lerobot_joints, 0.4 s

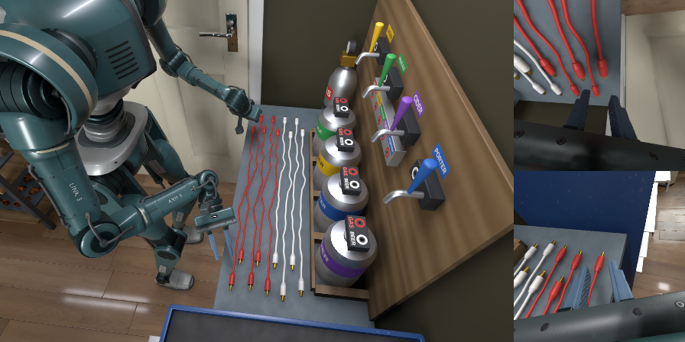R joints 4 22 -53 93 -35 -105 -65, 341 -268 71, 35 -77 -53, -91 -42 1, 28. L joints -1 26 -31 103 -13 -96 102, 359 308 75, 20 54 -82, -94 34 0, 28. Torso joints 480. Base. Camera 454 -582 839, -5 63 -78, 99 10 2
{"right_j1.pos": 4.0, "right_j2.pos": 21.9, "right_j3.pos": -53.3, "right_j4.pos": 93.1, "right_j5.pos": -35.1, "right_j6.pos": -105.1, "right_j7.pos": -65.4, "right_grip.pos": 25, "left_j1.pos": -0.6, "left_j2.pos": 25.9, "left_j3.pos": -31.3, "left_j4.pos": 103.0, "left_j5.pos": -13.0, "left_j6.pos": -96.3, "left_j7.pos": 102.1, "left_grip.pos": 26, "t1.pos": 479.6, "forward.pos": 0.0, "left.pos": 0.0, "turn_left.pos": 0.0}

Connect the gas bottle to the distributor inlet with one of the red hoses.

{"right_j1.pos": 6.4, "right_j2.pos": 22.3, "right_j3.pos": -51.1, "right_j4.pos": 81.8, "right_j5.pos": -32.5, "right_j6.pos": -95.2, "right_j7.pos": -62.0, "right_grip.pos": 25, "left_j1.pos": -0.3, "left_j2.pos": 23.2, "left_j3.pos": -32.4, "left_j4.pos": 92.6, "left_j5.pos": -15.1, "left_j6.pos": -87.9, "left_j7.pos": 104.9, "left_grip.pos": 26, "t1.pos": 479.6, "forward.pos": 0.1, "left.pos": 0.0, "turn_left.pos": 0.0}
